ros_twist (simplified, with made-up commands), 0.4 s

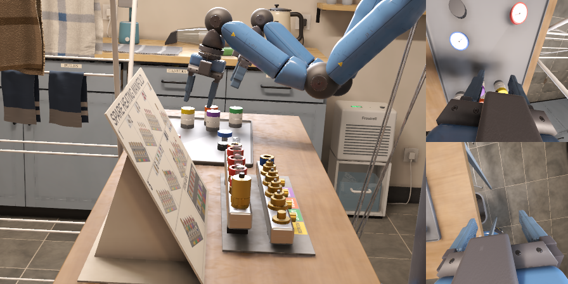R 518 -323 953, 34 0 -94, 0 -100 0, 94. L 629 82 966, 20 3 -98, 97 -13 20, 55. Base. Camera 581 1864 1338, 0 -96 -27, -100 -1 5

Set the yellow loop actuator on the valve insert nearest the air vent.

right_twist: {linear: {x: 0.000, y: 0.000, z: 0.000}, angular: {x: 0.00, y: 0.00, z: 0.00}}
right_gripper: {position: 0.094}
left_twist: {linear: {x: 0.059, y: -0.176, z: -0.034}, angular: {x: -0.05, y: 0.44, z: 0.28}}
left_gripper: {position: 0.055}
cmd_vel: {linear: {x: 0.000, y: 0.000}, angular: {z: 0.000}}
